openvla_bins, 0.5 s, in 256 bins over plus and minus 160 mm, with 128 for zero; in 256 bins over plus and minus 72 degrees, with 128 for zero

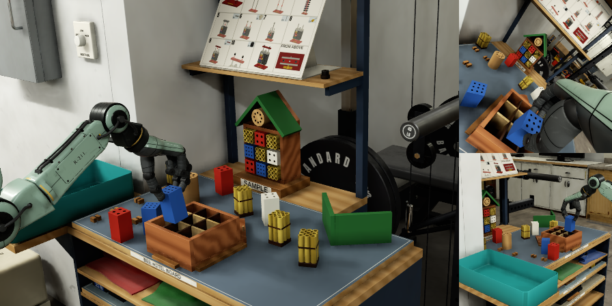R -148 89 1551, 20 93 31, 69 -37 63, 39, tips 19 26 148, 31 84 150, 8 84 150, -14 51 67. Base. Camera 1473, -6 -95 -32

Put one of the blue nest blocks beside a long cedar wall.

128 143 132 127 128 127 53 128 128 128 128 128 128 128 128 128 128 128 128 128 128 128
